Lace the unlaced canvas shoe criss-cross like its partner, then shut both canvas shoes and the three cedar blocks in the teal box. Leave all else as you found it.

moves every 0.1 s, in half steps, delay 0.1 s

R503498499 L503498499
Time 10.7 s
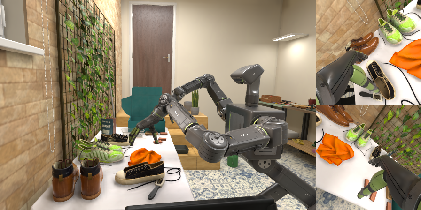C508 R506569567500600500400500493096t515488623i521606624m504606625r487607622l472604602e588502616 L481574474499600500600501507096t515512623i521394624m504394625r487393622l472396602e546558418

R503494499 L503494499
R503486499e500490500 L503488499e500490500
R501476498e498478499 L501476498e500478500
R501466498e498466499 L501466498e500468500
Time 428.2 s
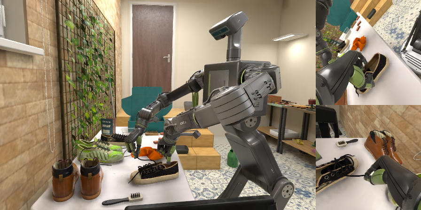C508 R469597483512598486426500432000t514540625i517551626m506545563r490543556l478542551e507536577 L508593463486599499501499400019t517476606i516428609m506457574r490460566l478461559e545515378

R496546499508490509500t503521492 L479480463500554494500
R498530499506492506500t502514495i502487495m500500502r500500502l501500501 L479482463501556492500
R501506503t501502498i500500499m500499507r500498506l501499503 L479482463500556494500
R497474508t501493499i499509500l501498507 L479482461498556495500e465492535
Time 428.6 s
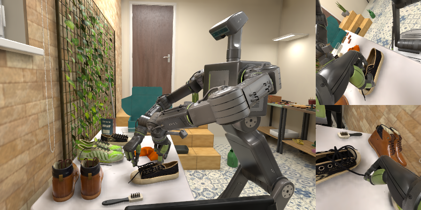C508 R468606483508599493432500427000t514540625i517551626m506545563r490543556l478542551e507539574 L503590455491600503463499407017t517476606i517430608m506457574r490460566l478461559e543516380

R495452515t501492499i499510499m500500506r500498507l500498504 L479482461496554494500e461486540
R494440517t502492500i499511500m500500502 L477480461495554496500e460488543
R499442515498504499500t500496500i499505500m500500502l500500502 L479482461495554496500e461490546
R510446508495516496500t500499500m500500502r500500502 L479482461495556496500e462488548
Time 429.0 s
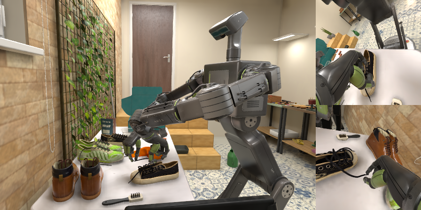C508 R467598486508599493432500427004t515533624i516560625m506544571r490540564l478539556e506535577 L498586446496600503429500429018t517476606i517430608m506457574r490460566l478461559e536514388

R525452502490528492500i500499500m500500502 L481484464495552496500
R537458496486536491500m500500502l501500501 L489490477495532496500
R544458494484542490500l501500501 L499496491
R547458493483546488500
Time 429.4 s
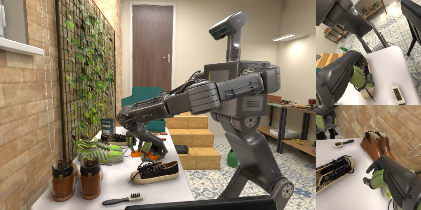C508 R471588486510598484419499441006t515532624i515562625m507544573r490540566l478539558e508534581 L494583439501600501409501458018t517476606i517430608m506457574r490460566l478461559e530512396

R543462491483542488500 L503498499499500502500
R528476493490526492500
hold
hold
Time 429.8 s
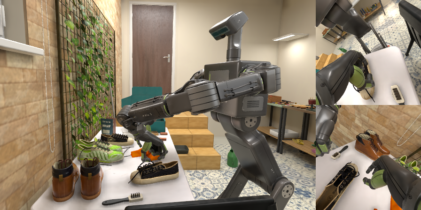C508 R479581484510595471406500466006t515532624i516562625m507544574r490540566l479539559e512538582 L494583439500600500409500458018t517476606i517430608m506457574r490460566l478461559e530512396

R500498500500500500500
R502498501
L500498500500494500500t501498500i501505499
L485504507497472503500
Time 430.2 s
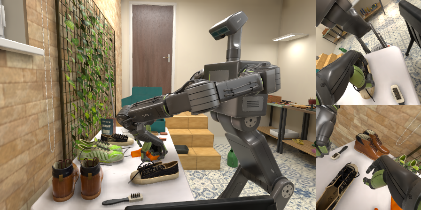C508 R479581484511595471406500467006t515532624i516562625m507544574r490540566l479539559e512538582 L494583439500600500409500458018t517476606i517430608m506457574r490460566l478461559e530512396

L470508515494448506500t500497500i500505500
L460510518494436506500t500497500i500504500e503502497
L458512519494432506500t500497500
L458516519494432506500t500497500
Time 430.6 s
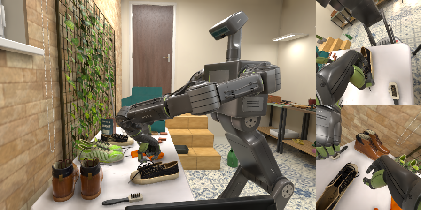C508 R479581484511595471406500466006t515532624i516562625m507544574r490540566l479539559e512539582 L487585442498600496427496431012t517473606i518436608m506457574r490460566l478461559e530513396

L459520520494432506500t500501500
L459526520492434506500t500499499i500503499m500500499r500500499
L462532519490434503500t500498500i500500501m499500500r499500500e497506509
L462540519491434501500t500498499i500502499m499500500r500500499e492506518
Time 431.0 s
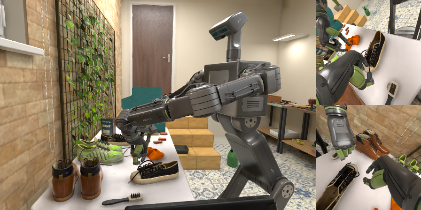C508 R479581484511595471406500466006t515532624i516562625m507544574r490540566l479539559e512539582 L478590446497599489470489405009t517471606i518438607m506457574r490460566l478461559e531515396

L459544520489432501500t500499500i500499500m500500501r500500501
L459548520489432501500i500499500
L462544519491438501500t500500501
L475526511496462501500
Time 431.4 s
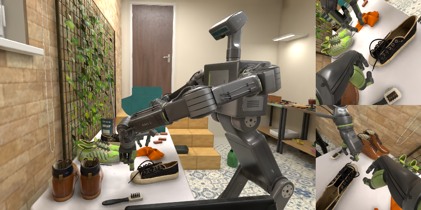C508 R479581484511595471406500466006t515532624i516562625m507544574r490540566l479539559e512538582 L469600450505598482519481404007t517469606i518438607m506457574r490460566l478461559e528517401

L492508504497486501500
L503500499
hold
hold
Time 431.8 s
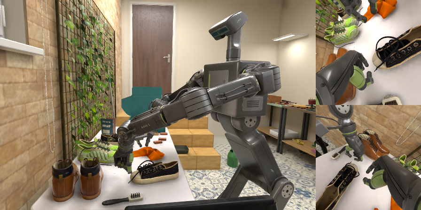C508 R479581484511595471406500466006t515532624i516562625m507544574r490540566l479539559e512538582 L466603452508598481536479409007t517469607i518437608m506457574r490460566l478461559e527518405

hold
hold
L505498498
hold
hold
